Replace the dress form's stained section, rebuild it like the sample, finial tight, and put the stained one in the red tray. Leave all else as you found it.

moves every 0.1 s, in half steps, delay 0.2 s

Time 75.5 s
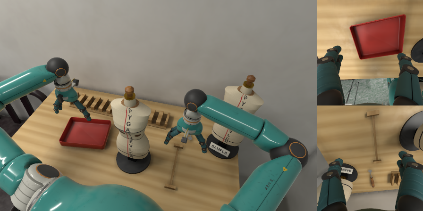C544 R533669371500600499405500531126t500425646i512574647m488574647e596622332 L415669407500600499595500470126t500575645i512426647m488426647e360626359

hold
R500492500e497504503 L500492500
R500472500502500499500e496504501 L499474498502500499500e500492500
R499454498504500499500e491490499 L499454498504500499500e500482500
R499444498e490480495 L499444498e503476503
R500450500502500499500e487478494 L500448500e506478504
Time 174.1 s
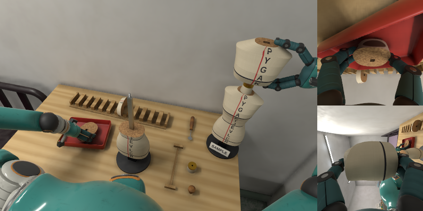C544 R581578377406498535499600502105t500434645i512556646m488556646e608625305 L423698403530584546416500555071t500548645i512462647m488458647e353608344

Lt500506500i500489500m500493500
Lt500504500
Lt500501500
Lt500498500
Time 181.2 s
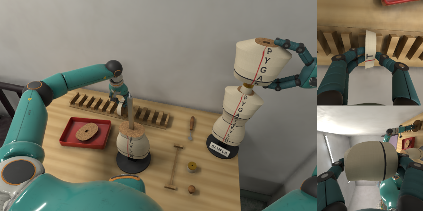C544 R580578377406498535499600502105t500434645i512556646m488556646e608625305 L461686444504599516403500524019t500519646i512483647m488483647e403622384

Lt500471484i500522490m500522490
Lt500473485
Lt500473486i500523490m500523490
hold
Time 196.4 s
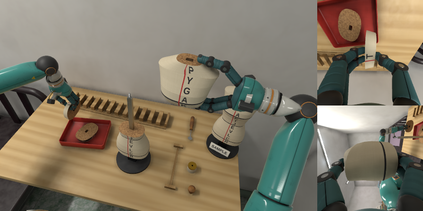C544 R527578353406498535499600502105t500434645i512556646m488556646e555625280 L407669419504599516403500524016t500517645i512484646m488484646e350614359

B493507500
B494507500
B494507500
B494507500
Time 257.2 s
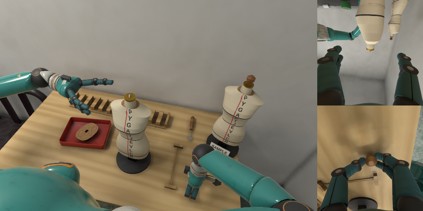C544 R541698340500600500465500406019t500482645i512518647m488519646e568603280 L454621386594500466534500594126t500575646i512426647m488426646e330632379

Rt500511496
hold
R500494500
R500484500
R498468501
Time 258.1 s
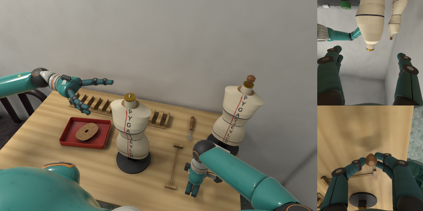C544 R541691340500600500466500406019t500482645i512518647m488519646e568601277 L454621386594500466534500594126t500575646i512426647m488426646e330632379

R469410520508486504500
R465408521506486504500
R465410521506486504500t500512495i500489496m500490496e491476510
R464410524504486505500
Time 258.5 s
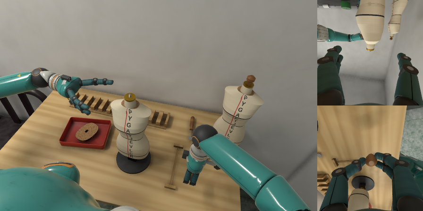C544 R536672344498600505473505404019t500482645i512518647m488519646e567597274 L454621386594500466534500594126t500575646i512426647m488426646e330632379

R462410525501484504500m500490497
R460410523501484504500i500489496m500491497
R458410526501484504500
R457410527501484504500
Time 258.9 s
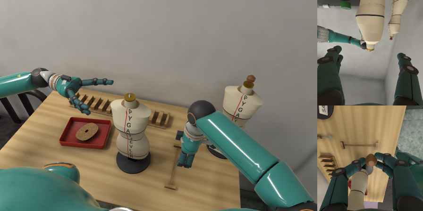C544 R527652349494599508484507402019t500482645i512518647m488518646e565592277 L454621386594500466534500594126t500575646i512426647m488426646e330632379

R455412527501484504500e483468545
R452412526501484502500e478464549
R452414526499484503500e473462553
R449418530499484503500
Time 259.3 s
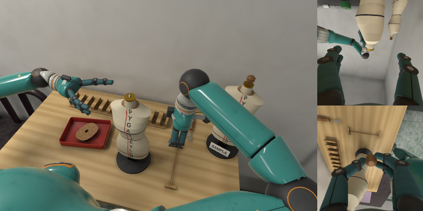C544 R518632355490599508496508400019t500482645i512518647m488519646e562586287 L454621386594500466534500594126t500575646i512426647m488426646e330632379

R446420533498482501500
R442426534497480499500
R437426536499480498500
R431432538498480494500e433458567
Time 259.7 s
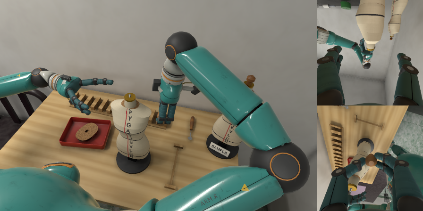C544 R506613362488599506509507401019t500482645i512518647m488519646e555578300 L454621385594500466534500594126t500575646i512426647m488426646e330632379

R428440542498478490500e419452569
R431458538497480486500
R440474533497482486500
R462500525498488488500
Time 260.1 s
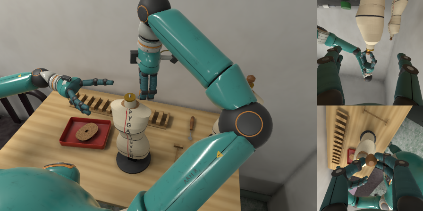C544 R491599370492600502525504403019t500482645i512518647m488519646e540569315 L454621386594500466534500594126t500575646i512426647m488426646e330632379

R481506513500494494500
R495506504
hold
R502502499
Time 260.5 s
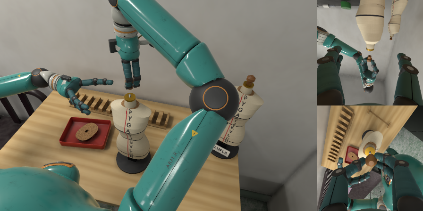C544 R482596376500600500535500406019t500482645i512518647m488519646e529566324 L454621386594500466534500594126t500575646i512426647m488426646e330632379

hold
hold
hold
hold
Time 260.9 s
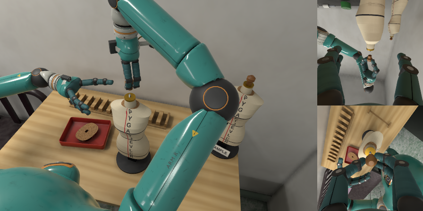C544 R482597376500600500535500406019t500482645i512518647m488519646e529566324 L454621386594500466534500594126t500575646i512426647m488426646e330632379

hold
R500504500
R500510500
R498516501
R498520501
R500516500
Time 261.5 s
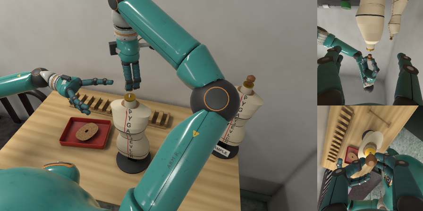C544 R482598376500600500535500406019t500482645i512518647m488519646e530567324 L454621386594500466534500594126t500575646i512426647m488426646e330632379

R500510500
hold
R500502500
hold
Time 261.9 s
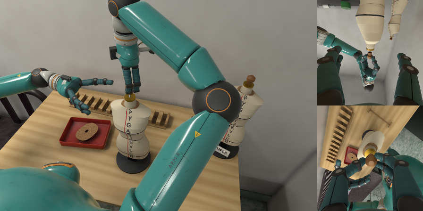C544 R482601376500600500535500406019t500482645i512518647m488519646e531568324 L454621386594500466534500594126t500575646i512426647m488426646e330632379

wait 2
R500504500
R500508500e501496497
R500508500
R500508500
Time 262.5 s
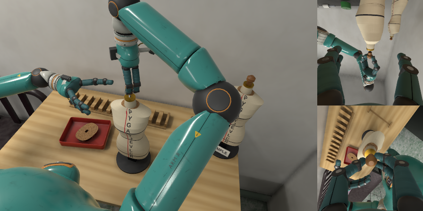C544 R482602376500600500535500406019t500482645i512518647m488519646e531568324 L454621386594500466534500594126t500575646i512426647m488426646e330632379

R500510500
R500500500
hold
hold
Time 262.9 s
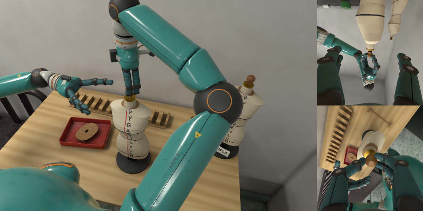C544 R482603376500600500535500406019t500483645i512518647m488519646e532568324 L454621386594500466534500594126t500575646i512426647m488426646e330632378

R500500500
hold
hold
R500496500
R500490500
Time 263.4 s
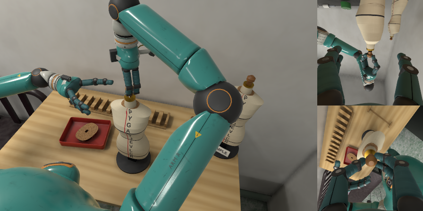C544 R482603376500600500535500406019t500482645i512518647m488519646e532568324 L454621386594500466534500594126t500575646i512426647m488426646e330632378

R500482500
R500480500
R500482500
R500488500
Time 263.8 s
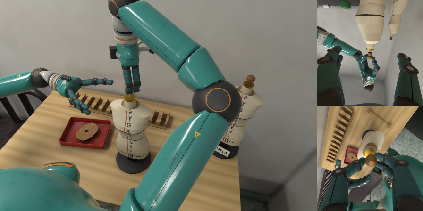C544 R482600376500600500535500406019t500482645i512518647m488519646e531568324 L454621386594500466534500594126t500575646i512426647m488426646e330632378

R500494500
hold
hold
hold
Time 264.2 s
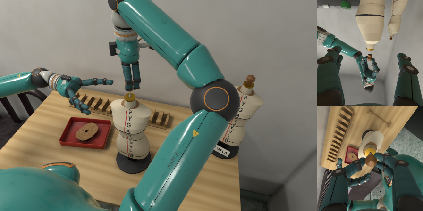C544 R482598376500600500535500406019t500482645i512518647m488519646e530567324 L454621386594500466534500594126t500575646i512426647m488426646e330632378

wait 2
R500506500
R501514502
R501516502
R500514500
hold
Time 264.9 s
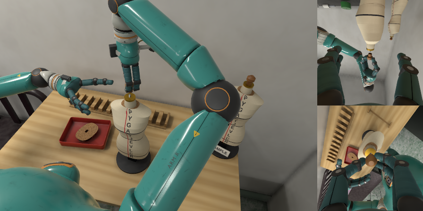C544 R482600376500600500535500406019t500482645i512518647m488519646e530567324 L454621386594500466534500594126t500575646i512426647m488426646e330632378

R500502500
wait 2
R500502500
R500506500
R500508500
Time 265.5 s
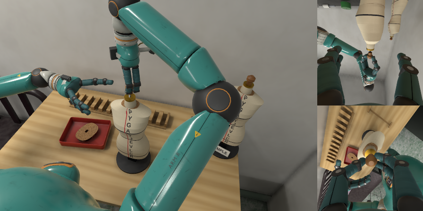C544 R482601376500600500535500406019t500482645i512518647m488519646e531568324 L454621386594500466534500594126t500575646i512426647m488426646e330632378

R500510500
R500510500
R500500500
hold
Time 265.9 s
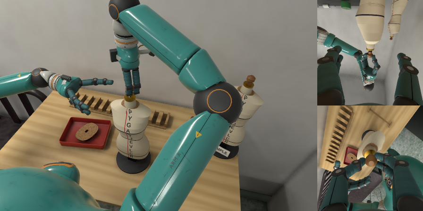C544 R482603376500600500535500406019t500482645i512518647m488519646e532569325 L454621386594500466534500594126t500575646i512426647m488426646e330632378

hold
Rt500512496m500490496
hold
hold
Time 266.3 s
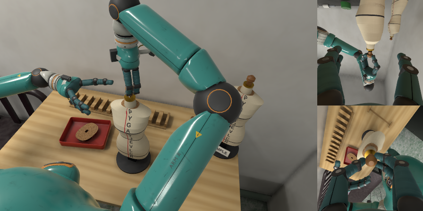C544 R482603376500600500535500406019t500482645i512518647m488518646e532569325 L454621386594500466534500594126t500575646i512426647m488426646e330632378

hold
R500496500t500508497i500493498m500494498
R500490500
R500482500
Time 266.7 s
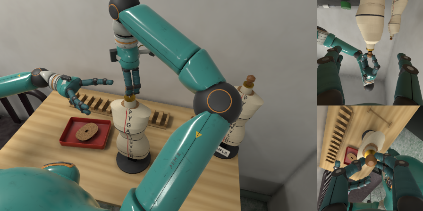C544 R482603376500600500535500406019t500482645i512518646m488518646e532569325 L454621386594500466534500594126t500575646i512426647m488426646e330632378

R500480500
R500482500
R498488501
R500494500
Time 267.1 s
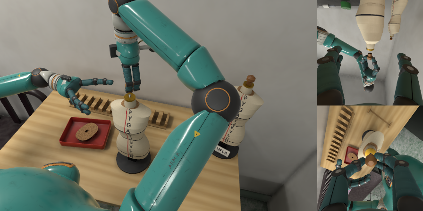C544 R482599376500600500535500406019t500482645i512518647m488518646e531568325 L454621386594500466534500594126t500575646i512426647m488426646e330632378

hold
R500500500
hold
hold
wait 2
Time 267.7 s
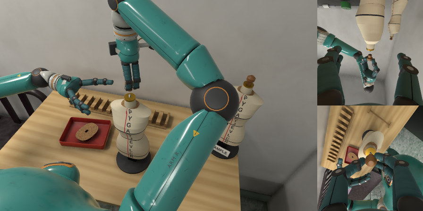C544 R482598376500600500535500406019t500482645i512518647m488518646e530567325 L454621386594500466534500594126t500575646i512426647m488426646e330632378

hold
R502508499
R502514499
R500516500
R500514500
R500508500
